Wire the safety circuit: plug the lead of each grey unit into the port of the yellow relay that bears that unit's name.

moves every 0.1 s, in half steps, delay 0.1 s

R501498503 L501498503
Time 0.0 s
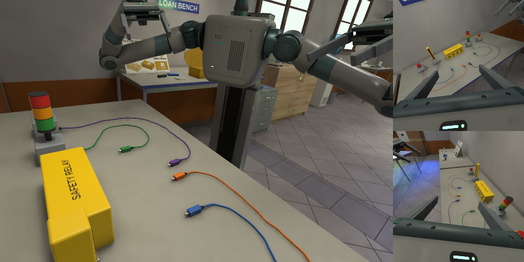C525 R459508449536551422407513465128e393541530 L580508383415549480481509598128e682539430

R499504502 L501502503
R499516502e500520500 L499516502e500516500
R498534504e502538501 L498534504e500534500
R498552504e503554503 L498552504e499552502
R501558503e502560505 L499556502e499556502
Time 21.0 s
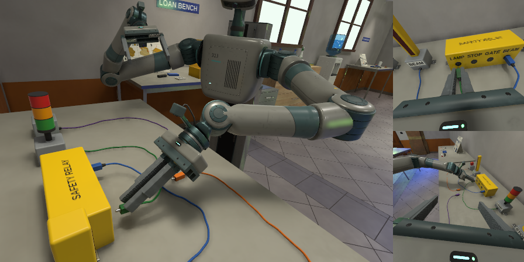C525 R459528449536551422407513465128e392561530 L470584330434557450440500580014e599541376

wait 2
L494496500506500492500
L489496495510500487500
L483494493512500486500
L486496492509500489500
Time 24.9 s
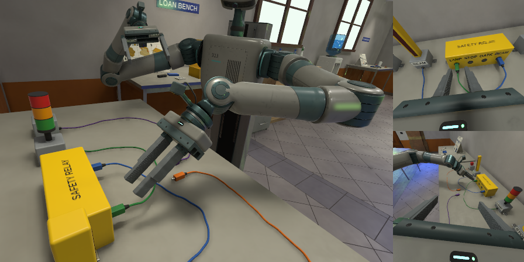C525 R459528449536551422407513465128e393561530 L474575336439564453440500580039e601531375

L580498614495498507504e577522513
L578504613495496507500e568524513
L576508610495496507500e559526514
L564518596e545526512
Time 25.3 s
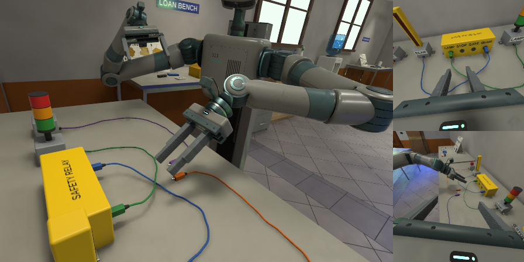C525 R459527449536551422407514465128e393561530 L488574355437560450438500579047e614534377

L554528579
L539538557
L530540543
L517528527
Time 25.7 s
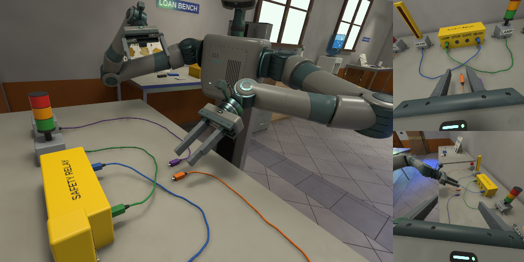C525 R459528449536551422407513465128e393561530 L497578369436558449437500578047e621539379

hold
hold
hold
hold
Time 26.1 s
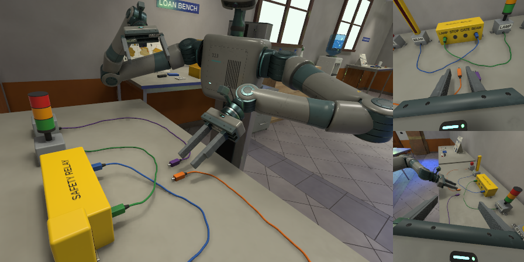C525 R459528449536551422407513465128e393561530 L499582372437558449437500578047e623542380

hold
L493512495499500502489
L485526489
L480536485
L481536483499498502494e483520499
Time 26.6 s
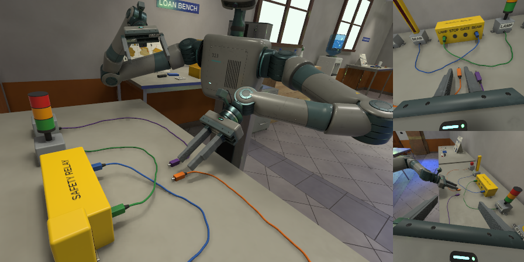C525 R459528449536551422407513466128e393561530 L498585371436557449437500578036e622543380

L482534486
L486532488
hold
L496510498
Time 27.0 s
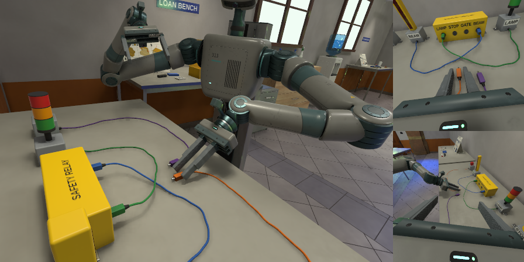C525 R459528449536551422407513466128e393561530 L495590369436557448437500577030e619547380

hold
L501500503500502500470
hold
L502498501500500500500
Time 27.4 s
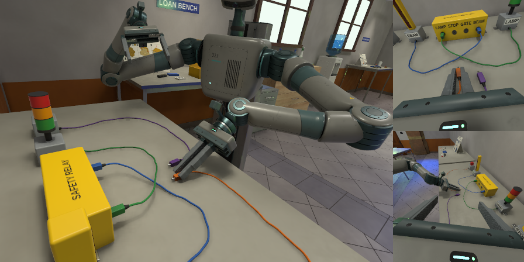C525 R459528449536551422407513466128e393561530 L494592368436557448437500578014e619548380

hold
hold
hold
L497478501
L492458499
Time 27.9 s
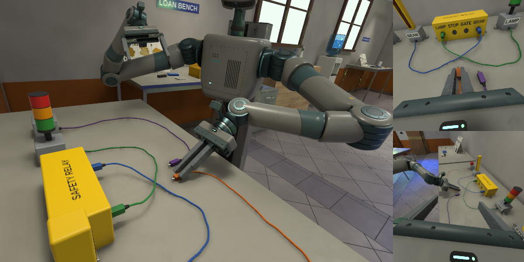C525 R459528449536551422407513466128e393561530 L494592368436557448437500578014e619548380

L476436494
L459430489e458456482
L432440480500502500500
L409460473500504500500
